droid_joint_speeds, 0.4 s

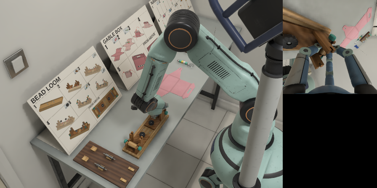R joints -19 37 123 -62 48 163, 368 -31 64, 3 -65 -76, 3 -76 65, 12, tips 0 -29 152, 6 2 145, -7 2 145. Torso joints 291. Base. Camera -47 796 1070, 38 -60 -71, -85 -53 0

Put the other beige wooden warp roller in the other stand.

[0.00, 0.00, 0.00, 0.00, 0.00, 0.00, 0.84, 0.000, -0.032, 0.001, 0.023, 0.018, 0.007, -0.026, 0.019, 0.008, 0.000, 0.000, 0.000, 0.000]
